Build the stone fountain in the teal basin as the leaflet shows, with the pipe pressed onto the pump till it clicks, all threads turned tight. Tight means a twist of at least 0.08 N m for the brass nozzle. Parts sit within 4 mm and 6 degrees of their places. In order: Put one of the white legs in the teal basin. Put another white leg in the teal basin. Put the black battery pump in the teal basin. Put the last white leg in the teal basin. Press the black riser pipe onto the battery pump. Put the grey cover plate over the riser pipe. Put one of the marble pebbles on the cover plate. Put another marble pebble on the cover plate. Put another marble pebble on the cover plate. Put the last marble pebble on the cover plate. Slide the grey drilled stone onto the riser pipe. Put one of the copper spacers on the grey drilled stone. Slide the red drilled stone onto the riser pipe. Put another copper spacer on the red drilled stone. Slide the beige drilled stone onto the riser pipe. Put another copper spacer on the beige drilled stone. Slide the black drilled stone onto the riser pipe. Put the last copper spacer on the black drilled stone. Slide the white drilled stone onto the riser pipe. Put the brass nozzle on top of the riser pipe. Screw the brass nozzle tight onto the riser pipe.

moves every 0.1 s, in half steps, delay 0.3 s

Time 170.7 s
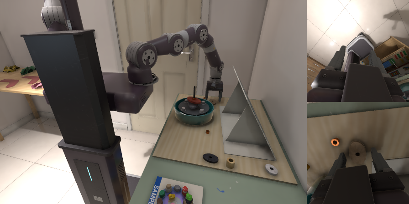C528 R592636499500600500597500477071e552528472 L373593522500600500595500532066e383474491

R498498500500500500460
R498498500500500500460
R498498498500500500460
R500498498500500500490
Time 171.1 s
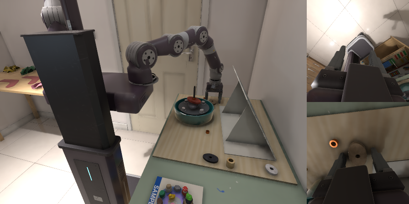C528 R591638499501600500597499477071e552530472 L373593522500600500595500532066e383474491

R500496498500500500490
R498496498500500500490
hold
R498498500
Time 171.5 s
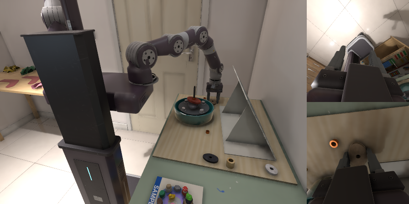C528 R591638499500600500597500477048e552530472 L373593522500600500595500532066e383474491

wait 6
R498496498
R496496498
hold
hold
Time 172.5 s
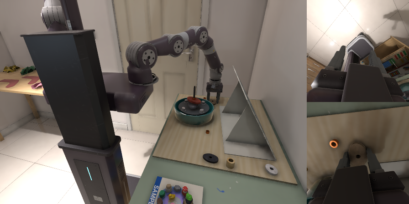C528 R591638499500600500597500477048e552530472 L373593522500600500595500532066e383474491

R498474498500502500500
R496448496500508500500
R482430484500524500500
R467420467500542500500
